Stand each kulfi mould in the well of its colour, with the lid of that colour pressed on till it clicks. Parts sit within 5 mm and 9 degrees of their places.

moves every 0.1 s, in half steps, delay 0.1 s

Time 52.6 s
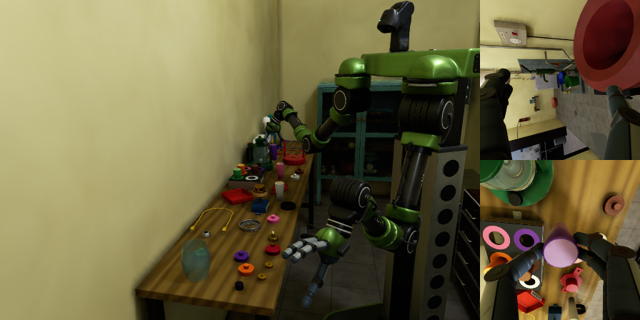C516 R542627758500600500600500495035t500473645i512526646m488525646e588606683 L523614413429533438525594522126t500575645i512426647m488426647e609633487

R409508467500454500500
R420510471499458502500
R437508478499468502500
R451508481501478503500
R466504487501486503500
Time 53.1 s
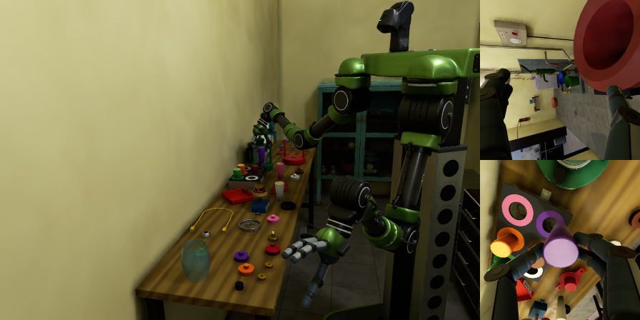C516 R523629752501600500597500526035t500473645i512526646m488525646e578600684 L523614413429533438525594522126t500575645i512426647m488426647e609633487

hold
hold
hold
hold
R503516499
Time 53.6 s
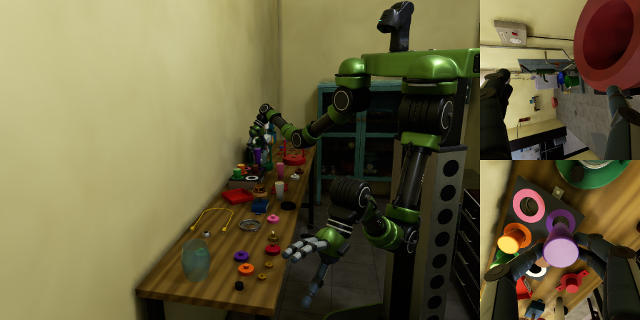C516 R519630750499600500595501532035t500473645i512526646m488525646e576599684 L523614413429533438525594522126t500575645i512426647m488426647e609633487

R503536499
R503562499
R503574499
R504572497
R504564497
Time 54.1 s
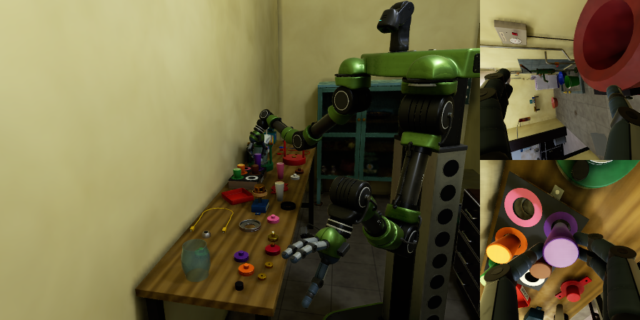C516 R519640750500600500595501532035t500473645i512526646m488525646e577601682 L523614413429533438525594522126t500575645i512426647m488426647e609633487

R502550496
R501538498t500508498i500494499m500494499
R501520498t500503500i500498500m500498500
Rt500499500i500501500m500501500
Rt500498500i500502500m500502500
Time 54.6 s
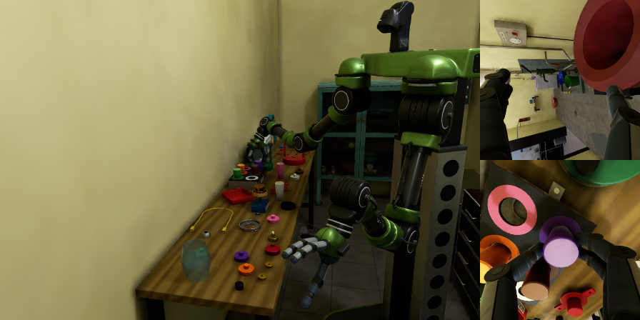C516 R519649750500600500595500532037t500472645i512526647m488526647e578603681 L523614413429533438525594522126t500575645i512426647m488426647e609633487

Rt500497500i500503500m500503500
Rt500496500i500504500m500504500
Rt500493500i500507500m500508500
hold
hold
Ri500502500
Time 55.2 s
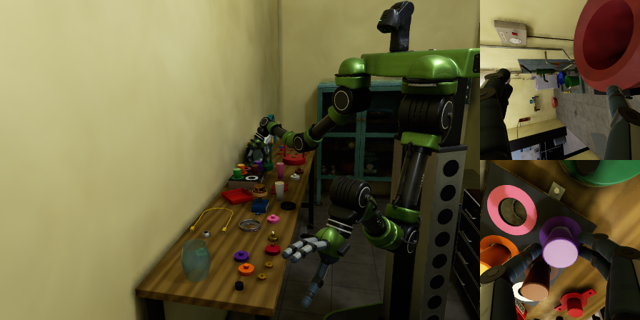C516 R519649750499600500595501532051t500465645i512533647m488534647e578604681 L523614413429533438525594522126t500575645i512426647m488426647e609633487

hold
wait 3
R504478497500502500500
R508460498500506500500
R520442493500514500500
R537438486498524499500
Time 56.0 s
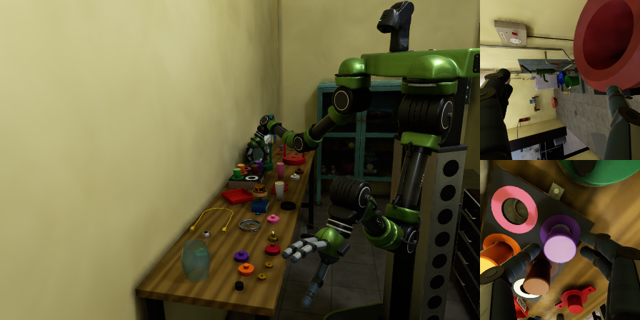C516 R519646750499600500595501530054t500464645i512535647m488535647e578604681 L523614413429533438525594522126t500575645i512426647m488426647e609633487

R565442476500536500500
R589454469500544500500
R608474463500548500500
R612494460498548499500
R605508461498544499500
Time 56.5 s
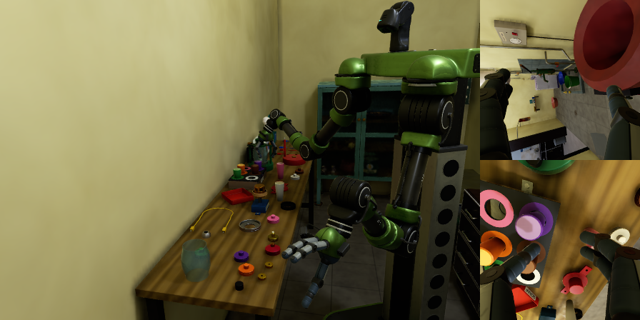C516 R534637745499600500600501504054t500464645i512535647m488536647e585613675 L523614413429533438525594522126t500575645i512426647m488426647e609633487

R591514465499538497500
R571512472501528498500
R553510478501520498500
hold
R515502492
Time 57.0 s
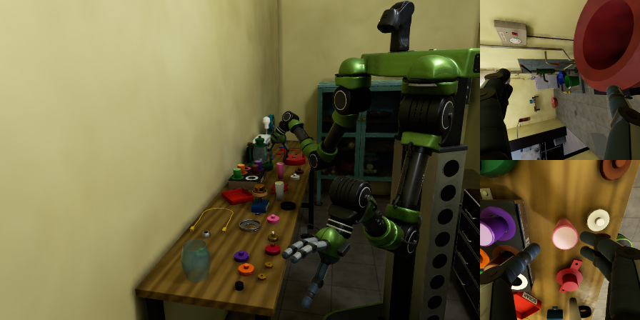C516 R550639739500600500598500482054t500464645i512535647m488536647e594623665 L523614413429533438525594522126t500575645i512426647m488426647e609633487

hold
hold
hold
R503512499
R503528499
R503546499
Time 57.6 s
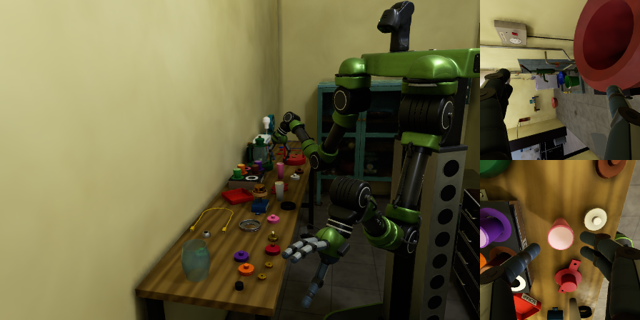C516 R551640739500600500598500481054t500464645i512535647m488536647e595624664 L523614413429533438525594522126t500575645i512426647m488426647e609633487

R503552499t500504500i500496500m500496500
R502548501t500505500i500495500m500495500
R503538499t500505500i500495500m500495500
R503524499t500505500i500495500m500495500
Rt500505500i500495500m500494500
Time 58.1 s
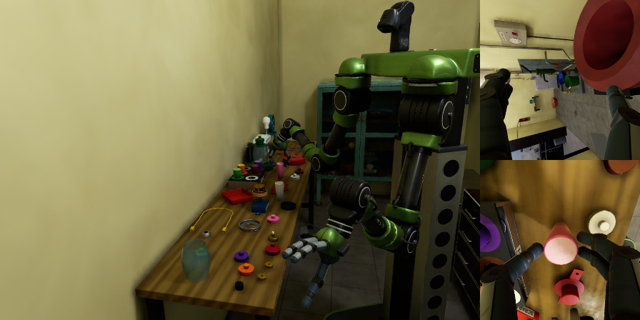C516 R551650739500600500598500481045t500469645i512530647m488531647e596626661 L523614413429533438525594522126t500575645i512426647m488426647e609633487

Rt500505500i500495500m500494500
Rt500505500i500495500m500494500
Rt500502499i500498499m500498499
Rt500506498i500496498m500496498
Rt500510497i500493498m500493498
Rm500492498
R500486500
R499468502
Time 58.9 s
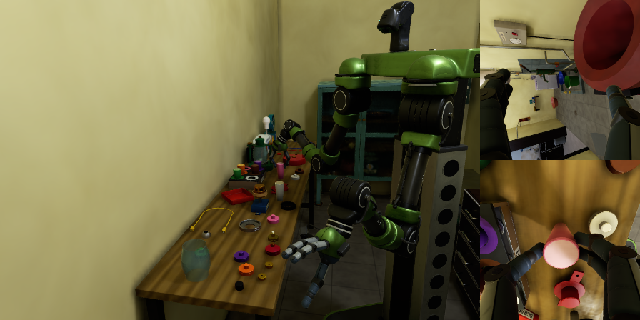C516 R551651739500600500598500481036t500473645i512526646m488527646e597626660 L523614413429533438525594522126t500575645i512426647m488426647e609633487

R490444515
R475424534499502502500
R454416560
R434418580500504500500
R419430593500506500500
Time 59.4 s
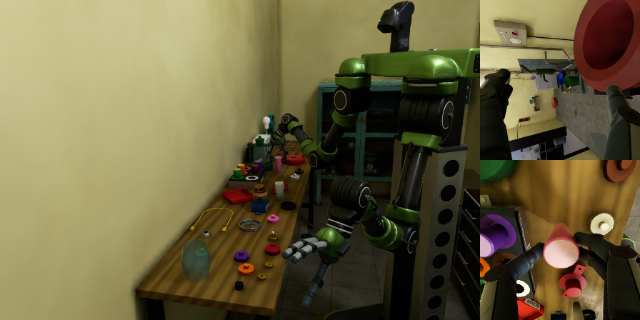C516 R547641743500600500598500480036t500473645i512526646m488527646e593621667 L523614413429533438525594522126t500575645i512426647m488426647e609633487

R408444596500508500500
R395458589502508501500
R383468574502508501500
R373480543502508501500
R366488508502508501500
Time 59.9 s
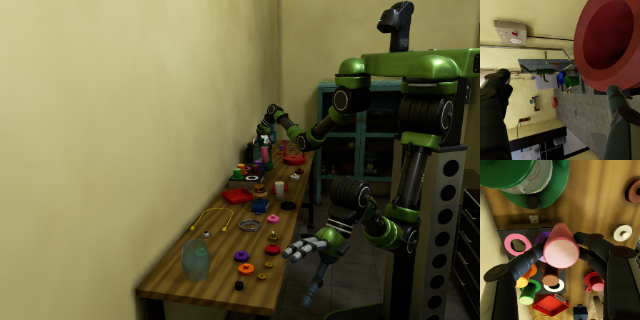C516 R528630762500600499597499475036t500473645i512526646m488527646e581601684 L523614414429533438525594522126t500575645i512426647m488426647e609633487

R375498476502508501500
R394502457
R419502452
R442502460
R465500472
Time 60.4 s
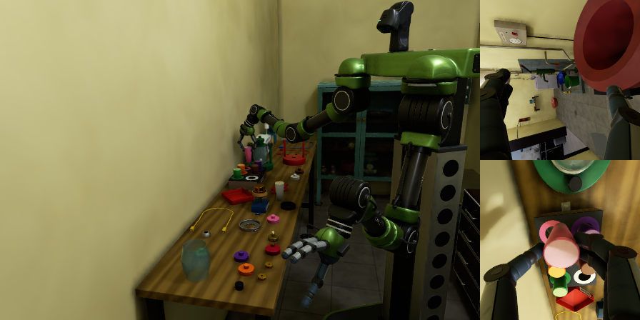C516 R504630759501600499596499471036t500473645i512526646m488527646e568592684 L523614413429533438525594522126t500575645i512426647m488426647e609633487

R483500484
hold
hold
hold
R501516498
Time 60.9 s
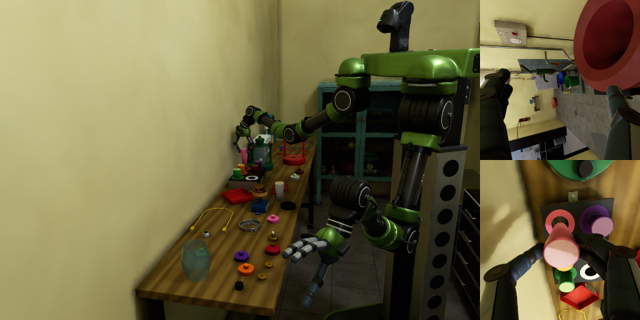C516 R499630756500600500596500471036t500473645i512526646m488527646e566592683 L523614413429533438525594522126t500575645i512426647m488426647e609633487

R501536498
R503562499
R503572499
R503572499
R503562499502502501500
